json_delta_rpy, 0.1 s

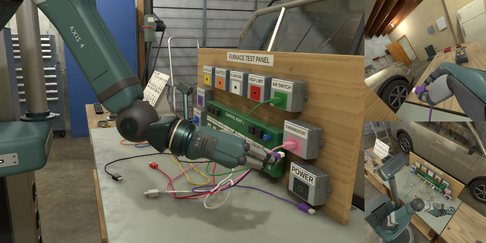R 406 590 201, -9 93 -36, 99 10 1, 4, tips 14 33 124, 16 61 125, 7 45 63. Base. Camera 856 292 395, -92 29 -24, 30 95 0

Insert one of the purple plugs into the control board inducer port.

{"arm": {"grip": 0.00}, "base": {"forward": -0.9, "left": 0.0, "turn_left": 0.0}}
